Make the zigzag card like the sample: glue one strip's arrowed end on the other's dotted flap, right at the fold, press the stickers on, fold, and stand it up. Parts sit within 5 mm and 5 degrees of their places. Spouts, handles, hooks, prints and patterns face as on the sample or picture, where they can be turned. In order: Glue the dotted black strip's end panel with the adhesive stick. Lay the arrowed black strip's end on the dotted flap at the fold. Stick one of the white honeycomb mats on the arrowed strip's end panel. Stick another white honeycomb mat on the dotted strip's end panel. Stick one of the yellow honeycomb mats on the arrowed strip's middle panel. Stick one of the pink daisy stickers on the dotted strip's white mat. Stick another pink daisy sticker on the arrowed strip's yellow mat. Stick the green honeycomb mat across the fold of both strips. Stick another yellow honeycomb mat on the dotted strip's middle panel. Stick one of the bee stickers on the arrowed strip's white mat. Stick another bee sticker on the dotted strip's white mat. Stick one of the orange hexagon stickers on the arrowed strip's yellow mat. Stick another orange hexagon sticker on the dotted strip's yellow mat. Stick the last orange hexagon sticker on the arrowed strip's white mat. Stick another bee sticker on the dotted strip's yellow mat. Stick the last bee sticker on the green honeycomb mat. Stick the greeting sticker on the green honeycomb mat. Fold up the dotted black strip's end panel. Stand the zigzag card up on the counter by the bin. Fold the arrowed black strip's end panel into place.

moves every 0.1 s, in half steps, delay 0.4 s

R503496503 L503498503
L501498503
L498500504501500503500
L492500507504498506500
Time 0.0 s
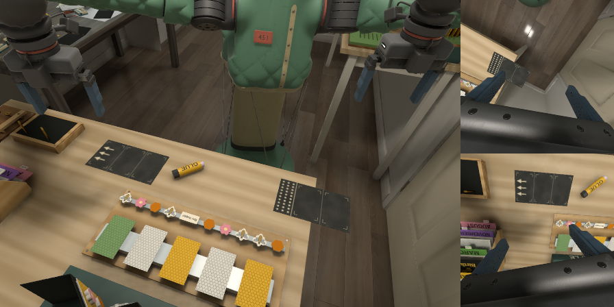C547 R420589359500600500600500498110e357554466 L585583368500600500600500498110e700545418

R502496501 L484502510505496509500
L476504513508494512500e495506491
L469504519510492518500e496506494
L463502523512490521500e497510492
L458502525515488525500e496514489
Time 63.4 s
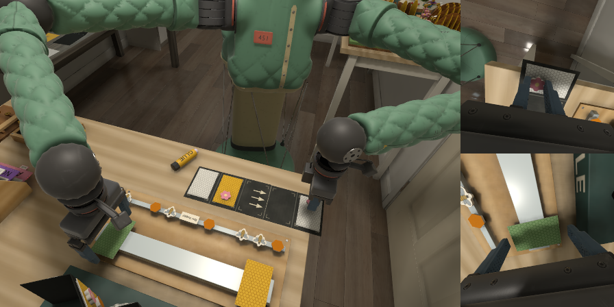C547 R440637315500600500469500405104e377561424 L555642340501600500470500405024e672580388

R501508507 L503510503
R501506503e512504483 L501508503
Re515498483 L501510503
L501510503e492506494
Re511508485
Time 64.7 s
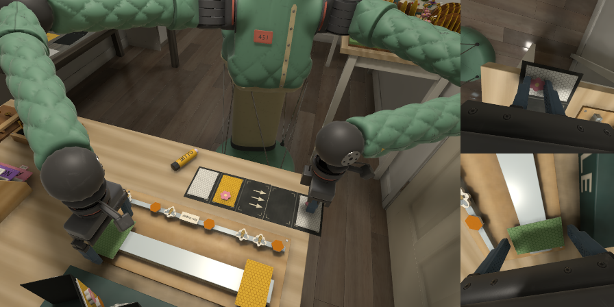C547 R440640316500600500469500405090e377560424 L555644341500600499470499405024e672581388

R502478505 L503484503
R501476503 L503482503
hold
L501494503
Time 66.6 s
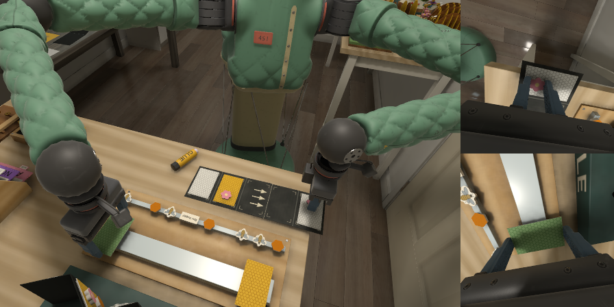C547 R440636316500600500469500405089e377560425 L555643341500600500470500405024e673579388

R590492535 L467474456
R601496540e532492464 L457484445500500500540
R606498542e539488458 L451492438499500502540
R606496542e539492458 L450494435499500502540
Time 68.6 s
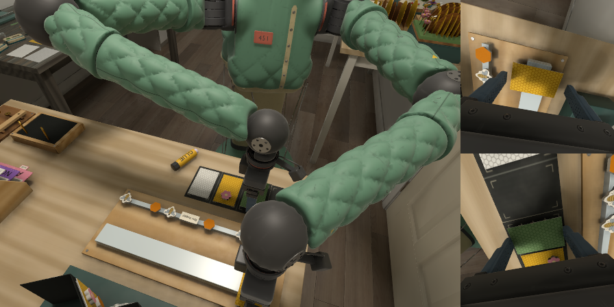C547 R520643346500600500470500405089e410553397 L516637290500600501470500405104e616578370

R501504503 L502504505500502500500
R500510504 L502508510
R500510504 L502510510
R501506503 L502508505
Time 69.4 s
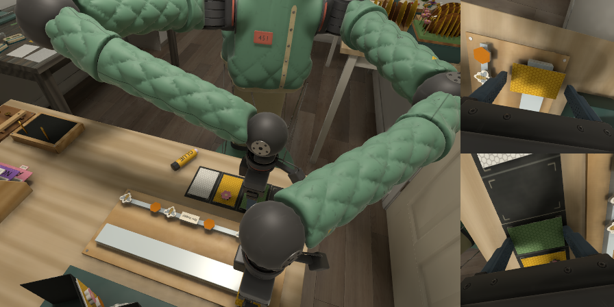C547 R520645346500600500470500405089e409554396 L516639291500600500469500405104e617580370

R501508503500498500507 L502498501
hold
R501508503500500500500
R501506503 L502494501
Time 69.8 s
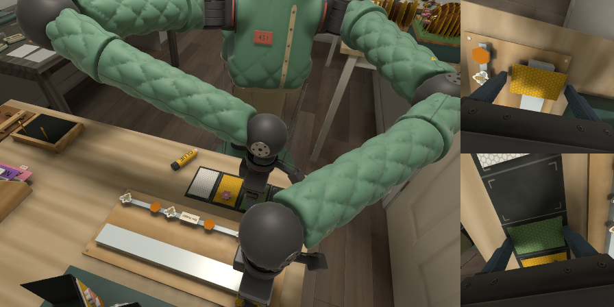C547 R520645347500600501470501405089e409554396 L516640291500600500469500405104e616580370

R501498503 L504486502
R498484504 L504478506
R482462501 L511478525
R461448500e474484523 L517484545e526496501
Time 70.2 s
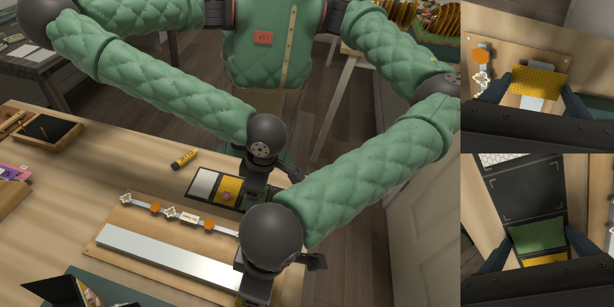C547 R520645346500600500471501404097e409555396 L516640291500600500469500405089e616580370

R433458498 L523490559
R409476496500500500460 L527492565
R398494493500500500460 L527496565
R394498491500502500460e439518547 L528500568e542506510
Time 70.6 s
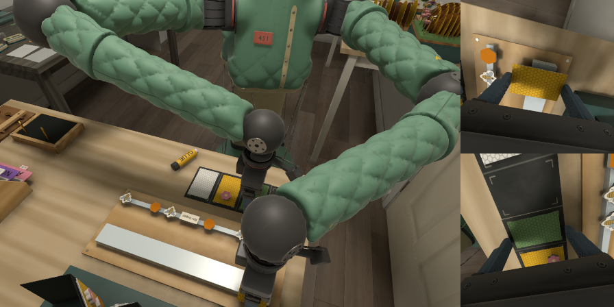C547 R516639346500600501470501404096e406552400 L518637295500600500469500405089e621578370

R396498492499502502470e445516547 L529500571
R398496493e451518546 L529496571
R400498494e450522547 L531496571
R396496492e454518547 L529496571
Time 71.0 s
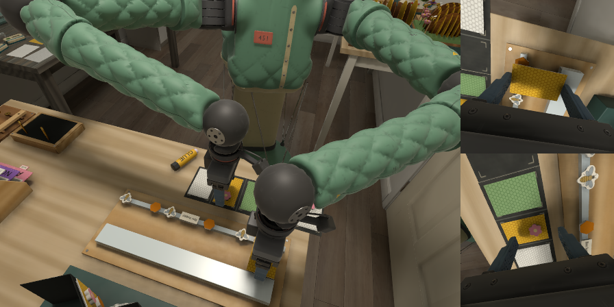C547 R494637345501600500470501405056e391553412 L523636309500600500469499405089e634577373

R396498492 L529500571501498498500
R398496493 L528502568
R395498494 L528508563
R398498493e468518540 L524516557502500501500
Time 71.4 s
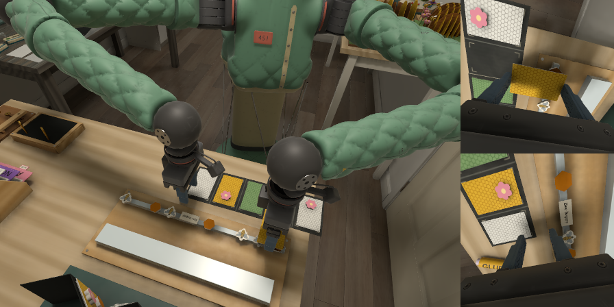C547 R475637343500600500470500405043e381555421 L529636322500600499469499405089e643576375

R410500494e477514531 L519524546
R430502494e483514523 L514528533
R460502497e495510506 L510520518
R485498500
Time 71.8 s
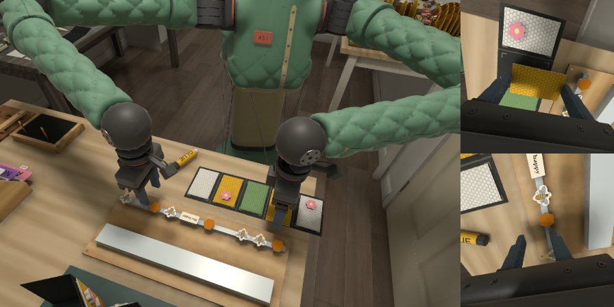C547 R449637341501600500470500405043e369561437 L535638337500600500470500405089e654578379

hold
hold
R503496503
hold
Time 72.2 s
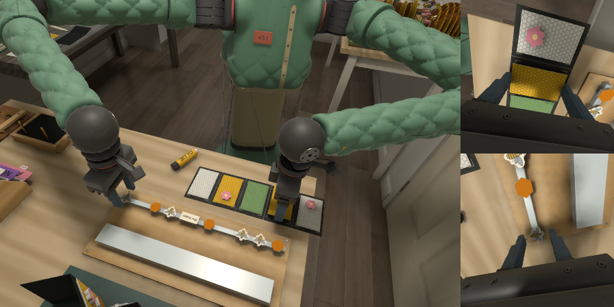C547 R439638340500600500470500405043e366562442 L536643341500600500470500405089e657580380

R503500503500502500500 L499502502
R505506504 L500508500
R505510504 L500510500
R503510503 L500508500
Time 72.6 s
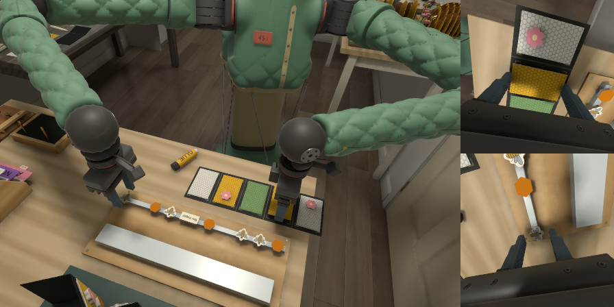C547 R439638340500600500470500405043e365562442 L536643341500600500470500405089e657580380

R503506503 L501508503e491506496
L501510503
L501508503
R502498501
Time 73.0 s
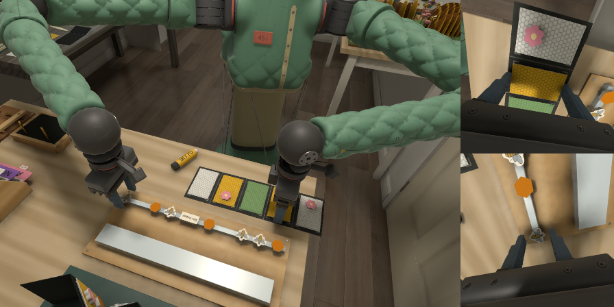C547 R440640341500600500469500405043e365563442 L536645341500600500470500405089e656581380

R502498501500500500474 L502508501500498500510
R502498501 L502508501500498500507
hold
L503508503
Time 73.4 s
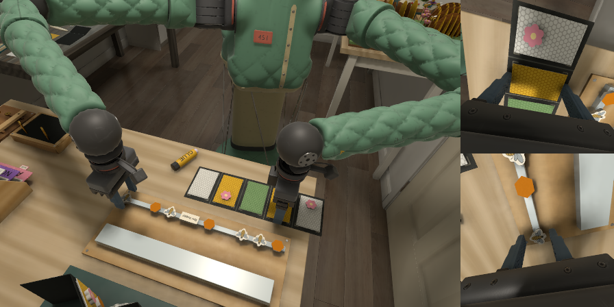C547 R440641341500600500469500405043e365563441 L536645341500600500470500405089e656581380

R501490503 L503502503
R501480503 L503492503
R516476508 L498478499
R542482519 L489464491
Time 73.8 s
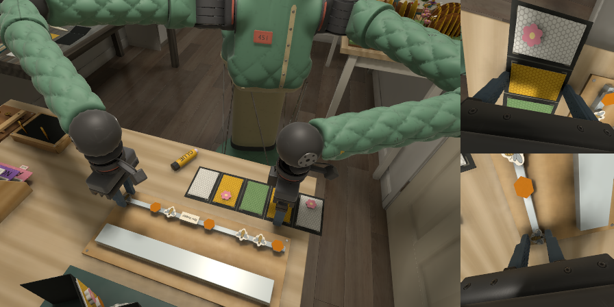C547 R440641341500600500469500405028e366563441 L536645341500600500471500404097e656581380

R564488529 L478462481499502502460
R578494536e522488466 L470466475500502500460
R587496540e526486462 L464476468500500500460
R589496541e531488457 L457484460500500500462
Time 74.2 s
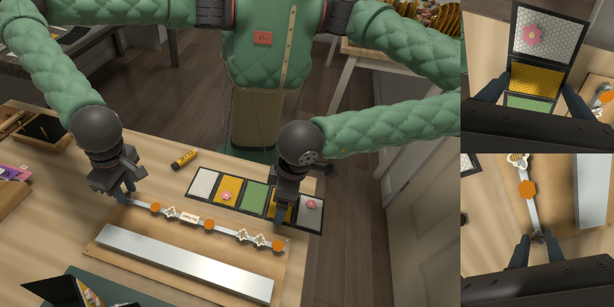C547 R443638342500600500469500405028e366562441 L535642340500600500471500404096e655579379

R590496539e532490455 L452492456
R588496538e535490452 L450494455
R587498540500498500500e538490451 L452496456
R587500540e538492451 L457498460
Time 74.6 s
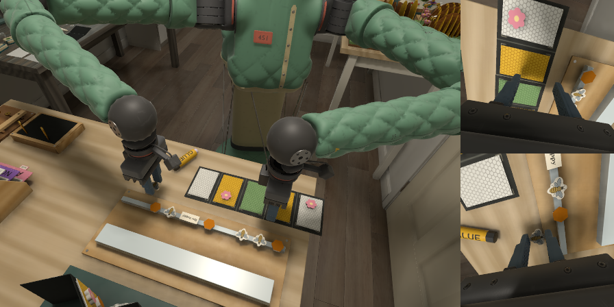C547 R461637350500600500469500405028e370559435 L527637333500600500470500405056e646577376

R580506537e540496450 L459500464
R560520528e533504458 L465500466
R540522518 L474500475
R518512508 L487498490
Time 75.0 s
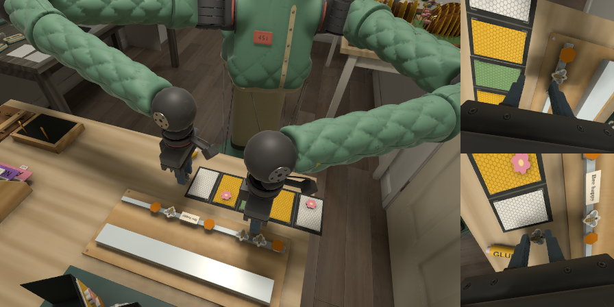C547 R477637357500600500470500405028e375556429 L518637324500600501470501405043e636577373

hold
hold
hold
hold
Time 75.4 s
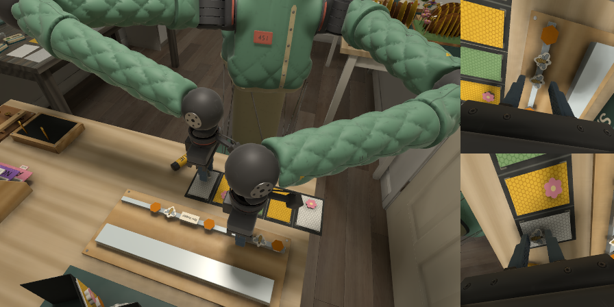C547 R488642361500600500470500405028e381556421 L511638317500600501470501405043e626578371

R501504503500498500500 L502506501
R502510505 L499512502
R502510505 L501514503497500501500
R500508504 L501510503
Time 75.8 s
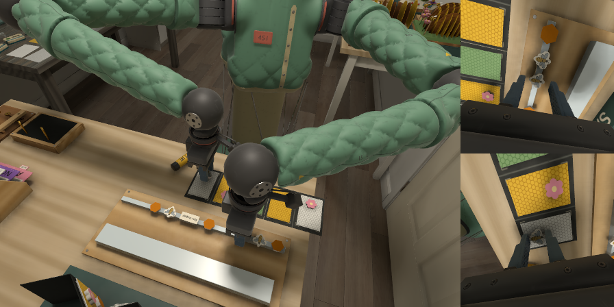C547 R488641361500600500470500405028e381556421 L511637318500600500470500405043e626578371

R500508504
R501508503
hold
L502498501502500501474
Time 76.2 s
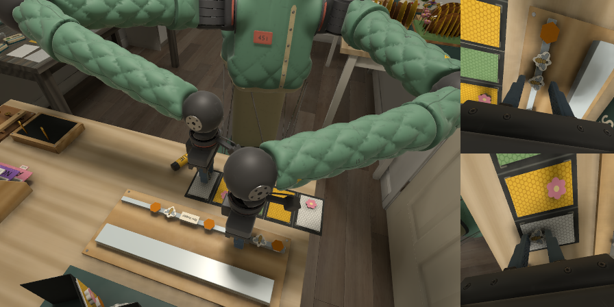C547 R488644362500600500471500404028e381557421 L511641317500600499470499405043e626580371

L502500501
L501498503500500500500
hold
R501500503 L502490501
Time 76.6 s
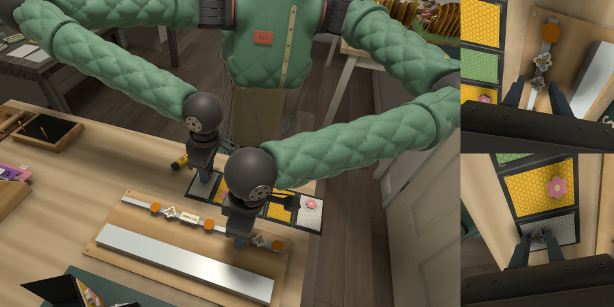C547 R488644362500600500471500404028e381557421 L510641318500600499470499405035e626580371

R501490503 L502478501e489490499
R503484503e504498495 L503474503
R503486503 L503482503e492502498
L503490503
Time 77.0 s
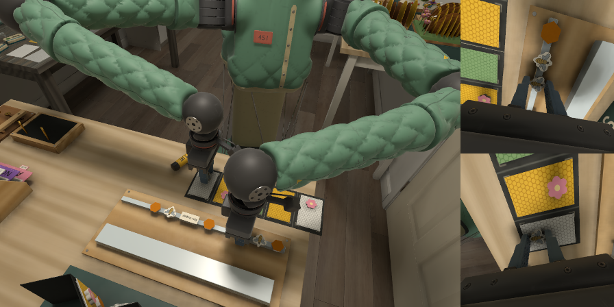C547 R488644362500600500471500404028e381557421 L510640318500600500470500405028e626580371

hold
hold
hold
R501502503
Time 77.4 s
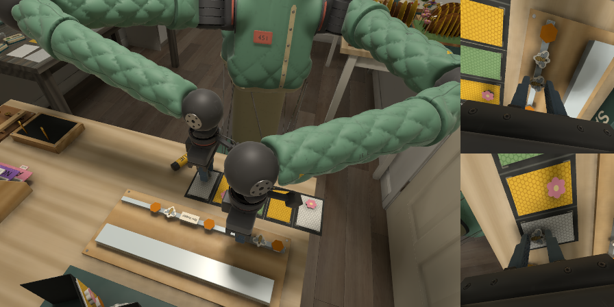C547 R488643362500600500471500404028e381556421 L511638318500600500470500405028e626577371

R501508503
R502512501
R502510501
hold
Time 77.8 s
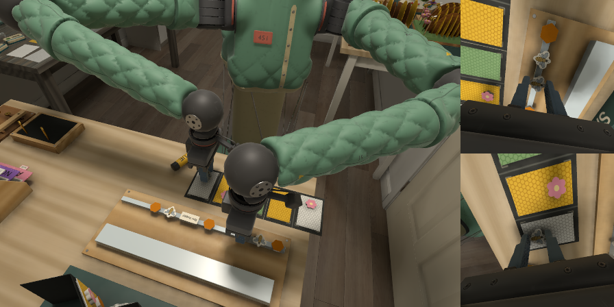C547 R488643362500600500471500404028e381556421 L510637318500600500470500405028e626577371

hold
R503494503
R503486503
R502484501
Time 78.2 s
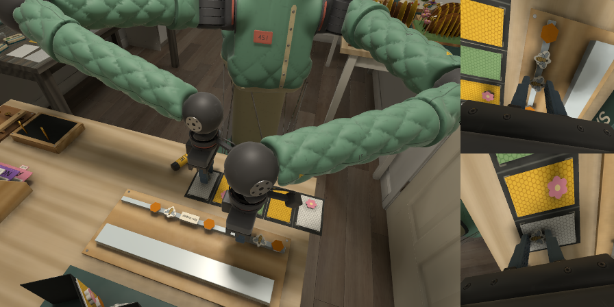C547 R488644362500600500471500404028e381557421 L511637318500600500470499405028e626577371

hold
R503494503
hold
hold
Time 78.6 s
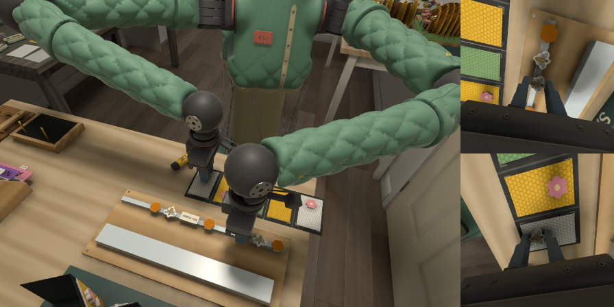C547 R488643362500600500471500404028e381557421 L510638318500600500470500405028e626577371

R502504501
R502510501
R501510503
R501508503
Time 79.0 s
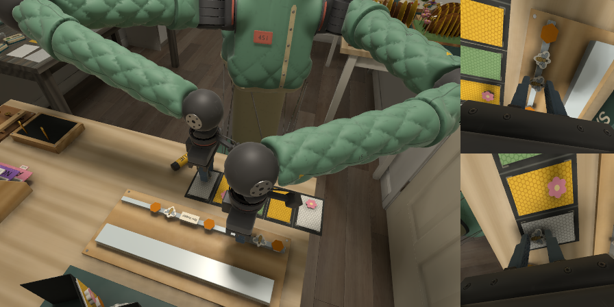C547 R488642362500600500471500404028e381557421 L511637318500600500470499405028e626577371

R501506503
R501504503
R501494503
R501486503
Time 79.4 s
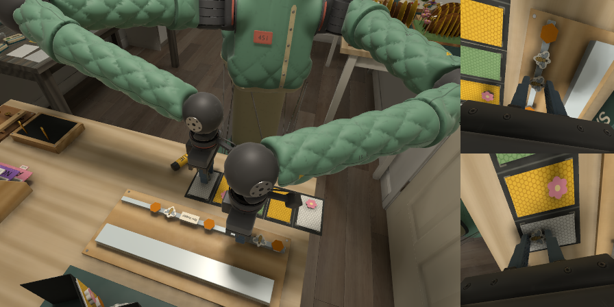C547 R488644362500600500471500404028e381557421 L511637318500600500470499405028e626577371

R501484503
hold
hold
hold
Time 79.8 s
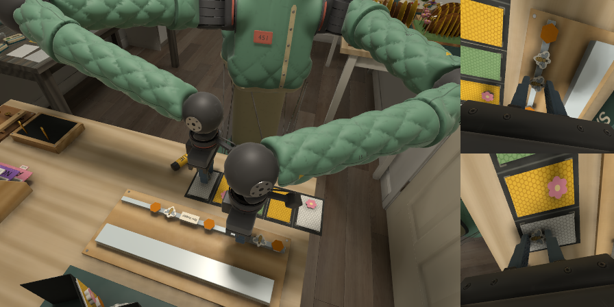C547 R488643362500600500471500404028e381557421 L510638318500600500470500405028e626577371

R504504502
R504510502e507504490
R502512501
R501510503
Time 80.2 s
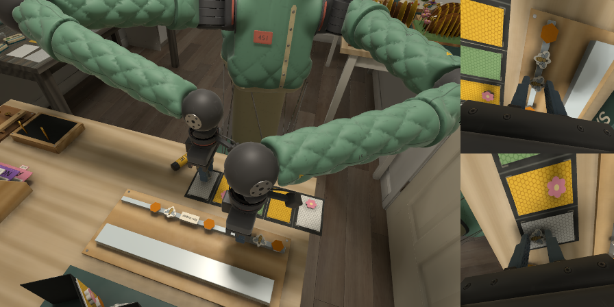C547 R488642362500600500471500404028e380557421 L511637318500600500470499405028e626577371

R501510503
hold
hold
R501508503
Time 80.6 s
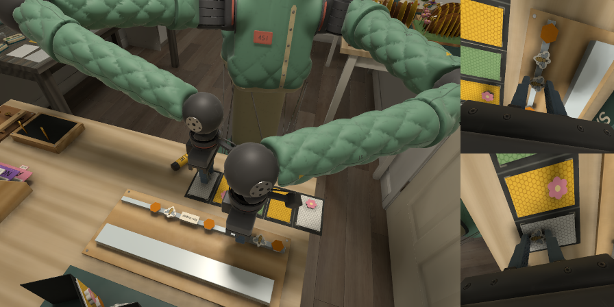C547 R488644362500600500471500404028e381557421 L511637318500600500470500405028e626577371

R501496503
R501486503
R501484503
hold
